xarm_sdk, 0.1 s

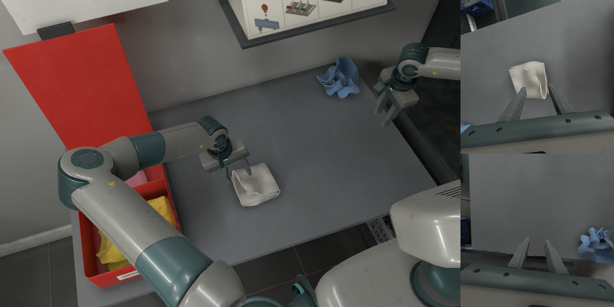R 609 -369 141, 8 0 -100, 100 1 8, 40. L 579 125 96, 0 -25 -97, 0 97 -25, 59. Base. Camera 2 270 1126, 54 -12 -83, -30 -95 -6
right.set_servo_cartesian([608.8, -368.6, 141.3, 175.3, 0.0, 90.3])
right.set_gripper_position(264)
left.set_servo_cartesian([579.3, 125.3, 96.1, -165.7, 0.0, -180.0])
left.set_gripper_position(389)
base.move(0.0, 0.0, 0.0)

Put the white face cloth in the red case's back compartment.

left.set_servo_cartesian([579.4, 121.2, 91.3, -166.5, -0.1, -180.2])
left.set_gripper_position(416)
base.move(0.2, -0.1, 0.0)
